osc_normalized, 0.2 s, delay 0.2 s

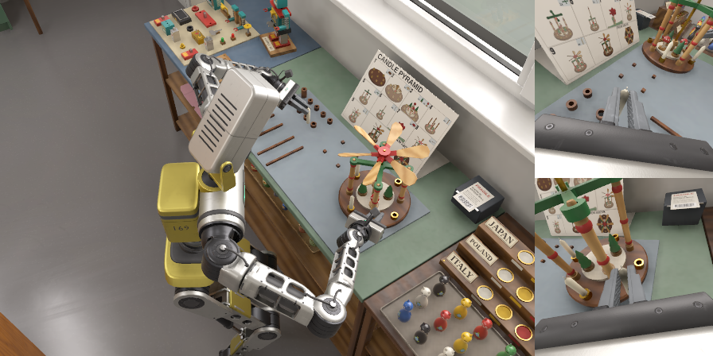R 523 45 118, 55 71 -43, 79 -61 0, 13. L 335 539 120, 78 -47 -42, -52 -86 0, 13. Base. Camera 192 -891 1508, -1 62 -78, 100 -3 -4

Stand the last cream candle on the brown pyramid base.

[0.125, 0.088, 0.002, 0.002, -0.001, 0.017, 0.85, 0.000, 0.000, 0.000, 0.000, 0.000, 0.000, 0.86, 0.000, 0.000, 0.000]
